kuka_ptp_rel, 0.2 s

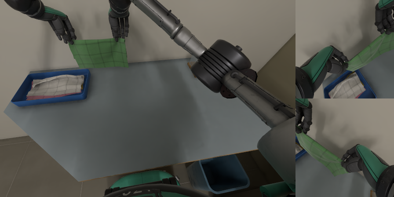R joints 83 3 -53 62 38 -81 38, 663 35 218, 0 9 -100, 99 14 1, 0, tips 17 43 123, 21 56 125, 3 48 125, -13 47 122, -28 50 110. L joints 83 42 -57 77 65 -74 22, 660 220 219, -1 -8 -100, -99 15 0, 0, tips 15 -43 122, 22 -56 126, 4 -56 125, -12 -49 122, -28 -51 109. Torso joints 247. Base. Head -9 46. Camera 131 -17 471, 60 -10 -80, -15 -99 1

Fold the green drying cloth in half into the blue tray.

R: PTP_REL {A1 0.04, A2 0.24, A3 0.19, A4 -0.19, A5 0.25, A6 0.03, A7 -0.38}
L: PTP_REL {A1 0.25, A2 -0.53, A3 -0.23, A4 -0.18, A5 -0.36, A6 -0.21, A7 0.30}
SET_base({forward -0.7, left 35.0, turn_left -0.05})
